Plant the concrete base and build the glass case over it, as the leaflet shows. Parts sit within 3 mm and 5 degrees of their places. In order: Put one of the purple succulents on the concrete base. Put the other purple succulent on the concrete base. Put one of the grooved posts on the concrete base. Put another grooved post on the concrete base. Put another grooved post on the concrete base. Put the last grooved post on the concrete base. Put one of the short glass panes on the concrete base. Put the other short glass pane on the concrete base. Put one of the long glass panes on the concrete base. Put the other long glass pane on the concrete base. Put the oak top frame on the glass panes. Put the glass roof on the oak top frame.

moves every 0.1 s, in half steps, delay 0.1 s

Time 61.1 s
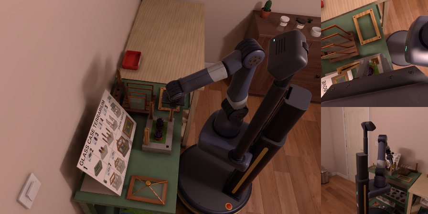C550 R526739454505592540599500488035e598650449

R452432545502476499500
R434448564502466499500
R424470574502460499500
R416482581503454501500
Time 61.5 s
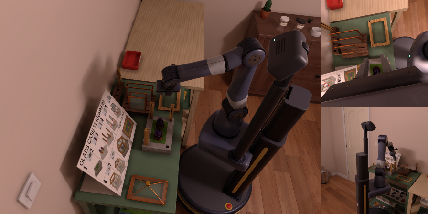C550 R512728465496592540599499511035e596650451

R414490581503450501500
R416496581503446501500
R419502578501446502500
R421506577501446502500
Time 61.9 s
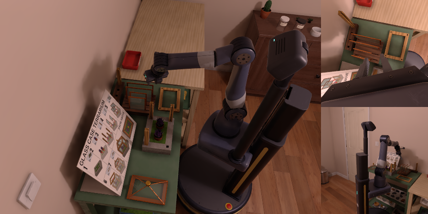C550 R494727482481591536588500548035e588652454

R421510577503444503500
R421512575501444504500
R422514572501446502500
R421518575501446502500
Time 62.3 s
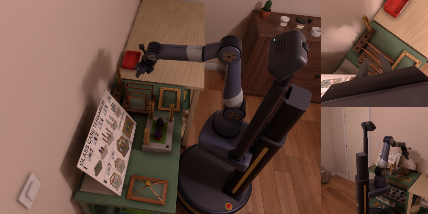C550 R477730498467591525562501579035e576656461

R419522578501448502500
R421526577501452502500
R426530573501456502500
R429534570499460503500
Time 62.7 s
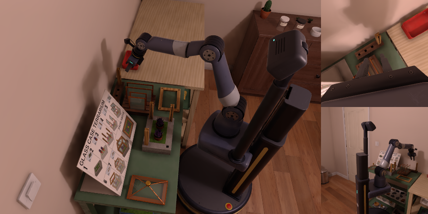C550 R459735515459591512529501596035e560666474

R437536561499468503500
R456530543501480502500
R475522526501488502500
R491510512
